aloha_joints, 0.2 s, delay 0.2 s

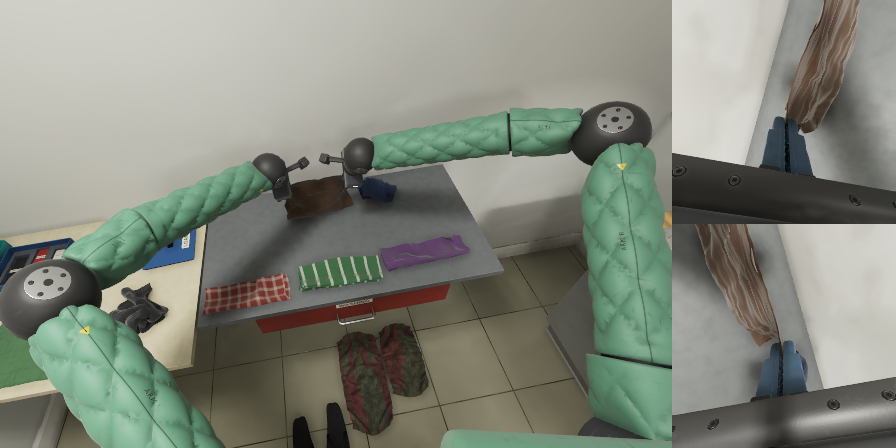R joints 120 26 -123 95 -99 53 -6, 935 -61 926, 58 5 -81, 80 -19 57, 2. L joints 120 32 -125 93 -90 44 -32, 958 123 925, 55 -19 -81, -82 2 -57, 2. Torso joints 461. Base. Camera 145 148 1645, 64 -13 -75, -28 -96 -7
[2.102, 0.560, -2.175, 1.622, -1.576, 0.766, -0.551, 0.02, 2.100, 0.461, -2.138, 1.662, -1.731, 0.919, -0.110, 0.02, 0.461, 0.000, 0.000, 0.000]

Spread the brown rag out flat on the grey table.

[2.089, 0.595, -2.180, 1.703, -1.668, 0.761, -0.465, 0.00, 2.094, 0.470, -2.157, 1.736, -1.803, 0.920, -0.016, 0.00, 0.461, 0.000, 0.000, 0.000]
